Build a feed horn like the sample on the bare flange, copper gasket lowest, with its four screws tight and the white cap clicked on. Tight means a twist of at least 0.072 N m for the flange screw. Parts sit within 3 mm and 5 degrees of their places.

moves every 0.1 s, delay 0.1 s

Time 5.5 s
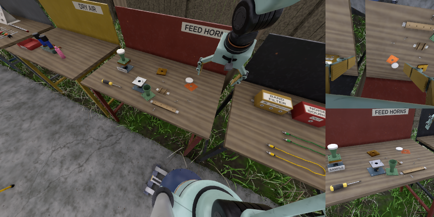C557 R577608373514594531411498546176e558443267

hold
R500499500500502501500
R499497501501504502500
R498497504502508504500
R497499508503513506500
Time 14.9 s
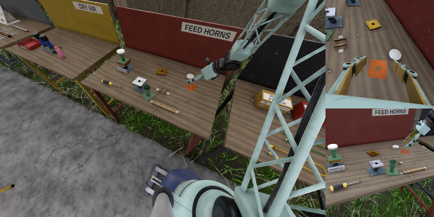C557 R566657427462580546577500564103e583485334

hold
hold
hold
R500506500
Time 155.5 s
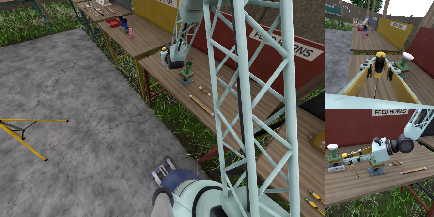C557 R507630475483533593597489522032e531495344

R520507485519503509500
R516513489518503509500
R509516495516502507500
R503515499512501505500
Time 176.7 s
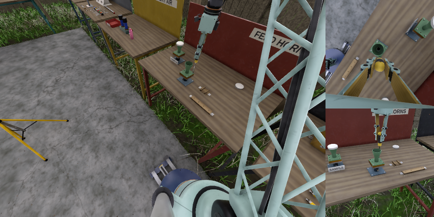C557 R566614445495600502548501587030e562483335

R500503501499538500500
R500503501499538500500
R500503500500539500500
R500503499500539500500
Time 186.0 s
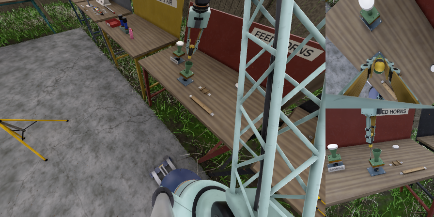C557 R556613459501600504599500483030e554491343

R495502502500491500500
R491503504499492500500
R483504506499491499500
R475509507498488498500
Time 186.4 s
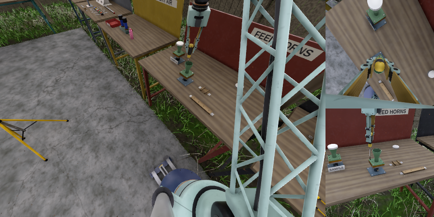C557 R554612460500600504600500496030e554492344

R465513508497483498500
R458517510496479498500
R453522510495476498500
R450526509495474498500
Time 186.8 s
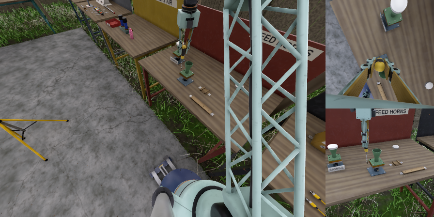C557 R539618463502600499598498521030e545501350

R453528508496476498500
R459526507496479499500
R467523505496482500500
R475520503497486500500
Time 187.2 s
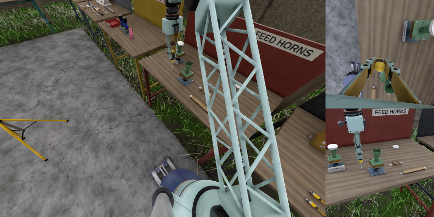C557 R519629467508599493584497555030e531516359

R484514502498491500500
R491508501499494501500
R496505501
hold
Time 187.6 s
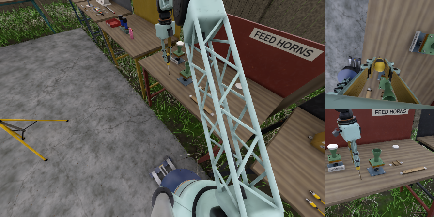C557 R511636468509599490574500568030e525525363

hold
hold
R500504500
R499508501
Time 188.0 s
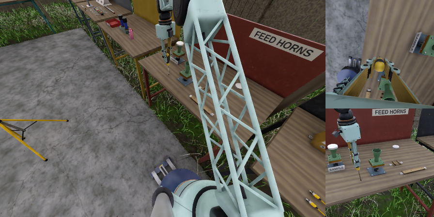C557 R511636468509599491573500568030e526525363

R495508505502500501500
R489507510504500504500
R482512519508500507500
R476518527511500511500
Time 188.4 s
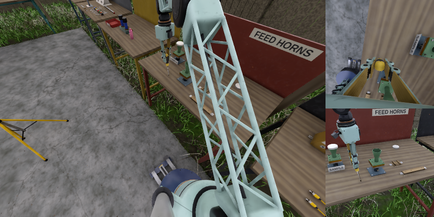C557 R509638470507599493573500568031e525526364

R473526529513500513500
R475530529515500513500
R477534525515500514500
R480536522515500514500
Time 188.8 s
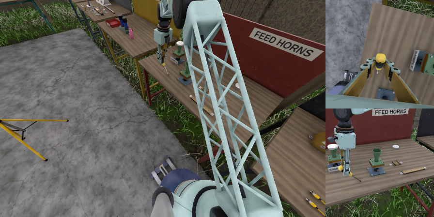C557 R498648482492599508573500568030e526528364

R484539518515500513500
R488538513514501512500
R493531508511501510500
R498523504508500507500
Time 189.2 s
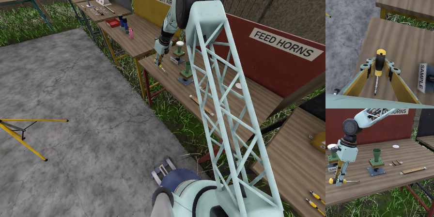C557 R490664490475593527573500568031e529528365

R500514502505500505500
R500509501502500503515
hold
hold
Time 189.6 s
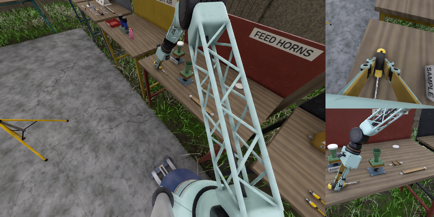C557 R489671491468588534573500568030e531529366

hold
hold
hold
R501495499
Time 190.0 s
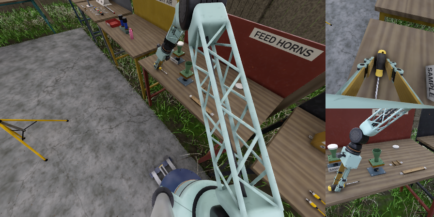C557 R489672491468588534573500568046e531530366

R502489498501500500500
R504479496
R506473493501501500500
R512463488
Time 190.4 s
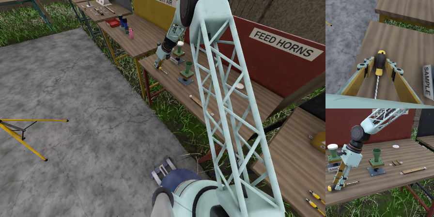C557 R490667490468588535573499568046e532525364

R518456482500502500500
R526453476499502500500
R532453471498503500500
R538457468497503500500
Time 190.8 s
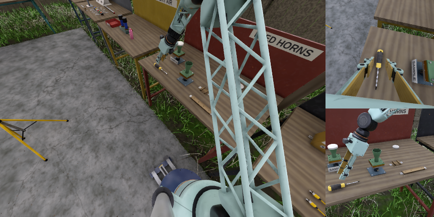C557 R498649483469587538575498566046e536508354

R541462466497504499538
R546469465496504499500
R548474465495505499500
R552479466495505500500
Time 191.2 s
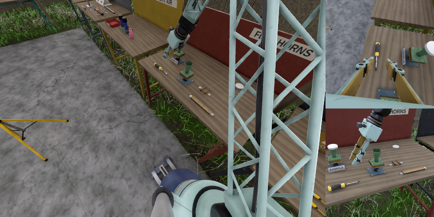C557 R515632468471587539579499561058e546488340

R553482466496506500500
R556486467496508500500
R556490468495510501500
R558494470495513503500
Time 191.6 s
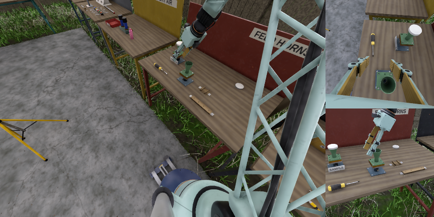C557 R538624453474588539585502552084e557476328

R559496472496516505500
R560498473497519506500
R561501475497523507500
R562504477497526509500
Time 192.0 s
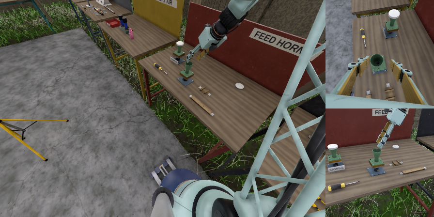C557 R564621441476588542595511531084e569469318

R562506479498528510500
R563508480499529509500
R563509482499530508500
R563512484499527503500
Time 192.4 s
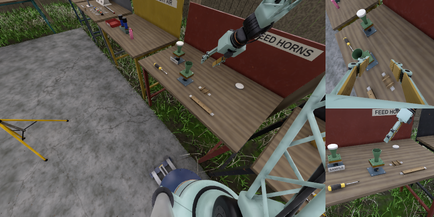C557 R591623432481585549596527490084e582466311

R564515486499524498500
R563515488499520491500
R563518489499517486500
R559519492498515485500
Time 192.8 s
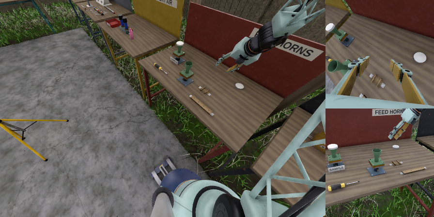C557 R619628425499585553586528458084e590467309

R557520492498513485500
R557523495498513484500
R559527498498514483500
R555530501499513484500
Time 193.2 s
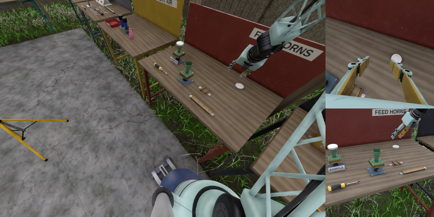C557 R644637422525584549580511441084e595472315

R549531502499513486500
R536528503500512491500
R524526503501512498500
R514522502501510501500
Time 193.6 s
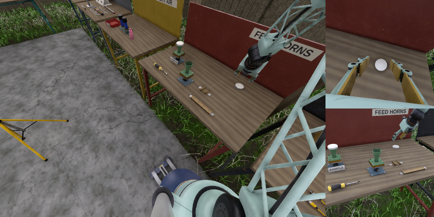C557 R665649422546579541569498428084e600485327

R506516502501507501500
R502509501501504500500
R500503500
hold
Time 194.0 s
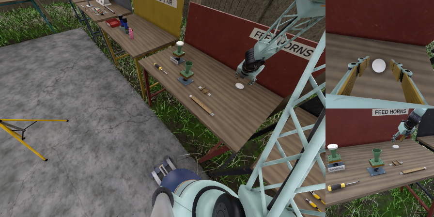C557 R669656423548579537560500420084e602491332

hold
hold
R501506501
R502512502
